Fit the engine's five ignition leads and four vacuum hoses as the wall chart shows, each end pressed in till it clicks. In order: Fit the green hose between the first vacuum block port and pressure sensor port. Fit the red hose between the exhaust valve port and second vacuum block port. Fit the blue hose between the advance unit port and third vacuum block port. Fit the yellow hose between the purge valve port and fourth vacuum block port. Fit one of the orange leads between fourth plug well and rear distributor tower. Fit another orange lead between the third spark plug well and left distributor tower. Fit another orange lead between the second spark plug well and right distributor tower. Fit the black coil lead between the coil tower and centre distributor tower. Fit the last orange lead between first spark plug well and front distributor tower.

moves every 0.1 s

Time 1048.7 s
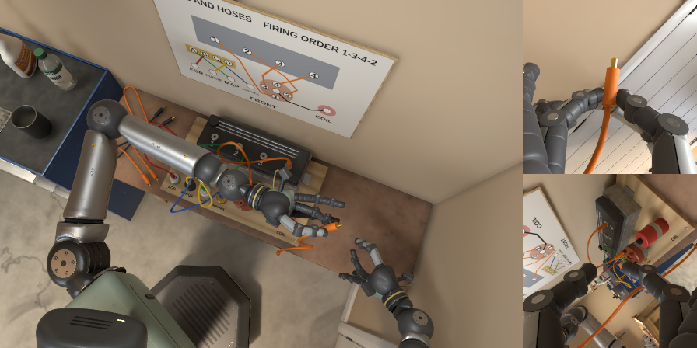C573 R565758273462550578480578440026t500477645i523602629m500521647r477599633e549716148 L531697278584476451448436443008t500513644i523422645m500488646r477423645e403713350

R515532505472517526500e511492536 L513449503t500467479m500550457r500499500e509474492
R516536505471518525500e510495540 L531461517t500464476m500553450e521483491
R517537506471520524500e509497543 L543477527t500463474m500554446e530493491
R517539506471521522500 L548489532e536500490
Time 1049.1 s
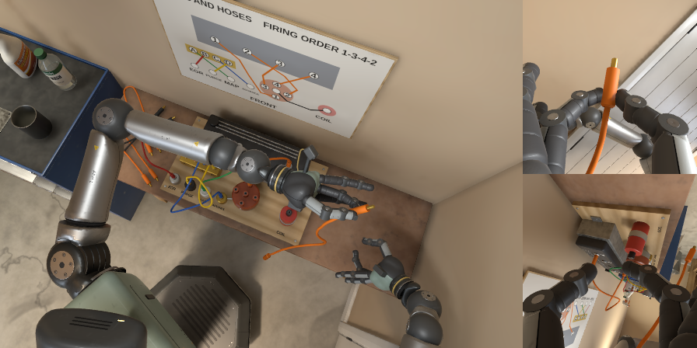C573 R572774276459565564439533428026t500477645i523602629m500521647r477599633e553714164 L546683286584476451448436443007t500512643i523422645m500488646r477422645e411705346

R516542505474520519500 L547498532t500464475
R514544504478518515500 L543502530
R509542502485513509500 L537505526
R503536501493506503500 L530507521
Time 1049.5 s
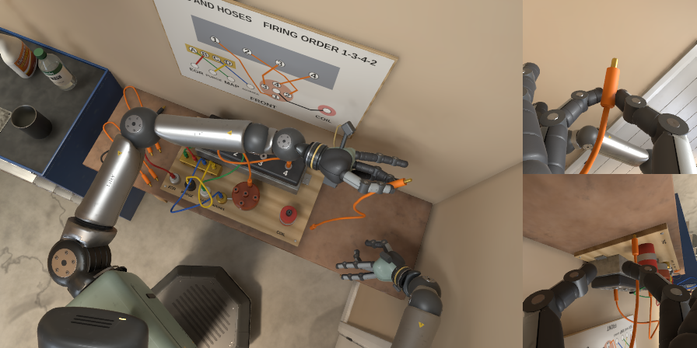C573 R578793277458574553421499439026t500477645i523602629m500521647r477599633e555718180 L565685299584476451448436443006t500512643i523422645m500488646r477422645e425708341

R499525500 L521510515
R498510499 L511513509
L504516505
L500515502
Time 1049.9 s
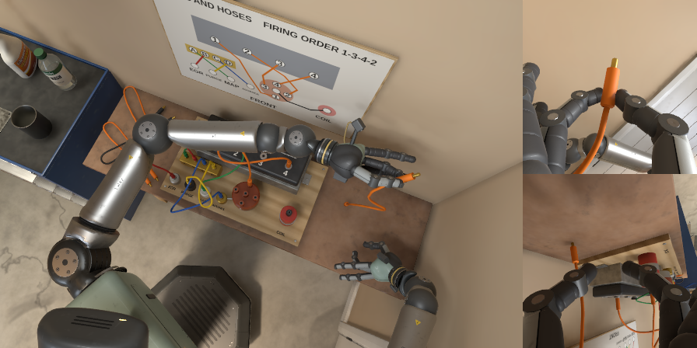C573 R578798277459574553421500439026t500477645i523602629m500521647r477599633e556721181 L570691302584476451448436443006t500512643i523422645m500488646r477422645e431712339

L498513501500499500500t500466478i500501500m500553449r500501500
L498510500t500471483i500503501m500549458r500504502
L498507499t500476487i500505502m500544466r500507503
L498503499t500481491i500505502m500539474
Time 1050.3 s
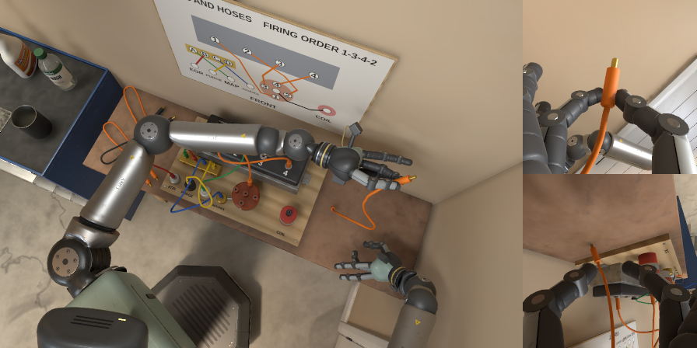C573 R578798277459574553421500439026t500477645i523602629m500521647r477599633e556721181 L570696302584476451448436443007t500513643i523425646m500488646r477427647e431715340

Lt500485494i500503501m500534480r500502501
Li500499499r500498499
Lt500483493i500497499r500496498
hold
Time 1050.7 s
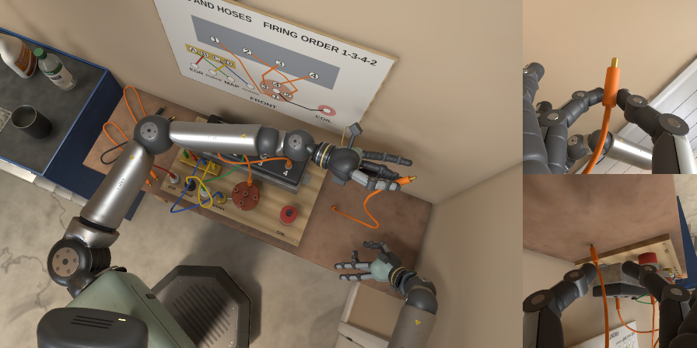C573 R578798277459574553421500439026t500477645i523602629m500521647r477599633e556721181 L570696302584476452449436443008t500514644i523425646m500488647r477426646e431715340

L498498500i500497499r500497499
hold
L498498500
hold
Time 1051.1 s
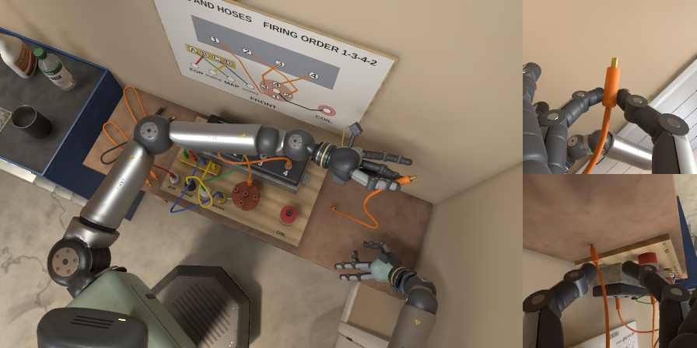C573 R578798277459574553421500439026t500477645i523602629m500521647r477599633e556721181 L570695302584476452449436443008t500514644i523423646m500488647r477423646e431715340

hold
hold
hold
hold
